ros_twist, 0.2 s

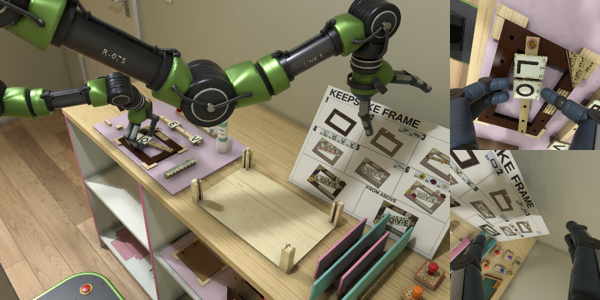R 721 -590 327, 61 -35 -71, 61 -36 71, 126, tips 0 -75 146, 12 74 147, -12 74 147. L 457 68 25, 0 0 -100, 96 29 0, 44, tips 0 32 129, 12 -30 130, -12 -30 130. Base. Camera -78 -876 769, 56 58 -60, 73 -69 1

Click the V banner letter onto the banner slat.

right_twist: {linear: {x: 0.000, y: 0.000, z: 0.000}, angular: {x: 0.00, y: 0.00, z: 0.00}}
right_gripper: {position: 0.126}
right_thumb: {thumb_x: 0.000, thumb_y: 0.000, thumb_z: 0.000}
right_index: {index_x: 0.000, index_y: 0.000, index_z: 0.000}
right_middle: {middle_x: 0.000, middle_y: 0.000, middle_z: 0.000}
left_twist: {linear: {x: 0.003, y: 0.003, z: 0.008}, angular: {x: 0.00, y: 0.00, z: 0.00}}
left_gripper: {position: 0.045}
left_thumb: {thumb_x: 0.000, thumb_y: 0.000, thumb_z: 0.000}
left_index: {index_x: 0.000, index_y: 0.000, index_z: 0.000}
left_middle: {middle_x: 0.000, middle_y: 0.000, middle_z: 0.000}
cmd_vel: {linear: {x: 0.000, y: 0.000}, angular: {z: 0.00}}
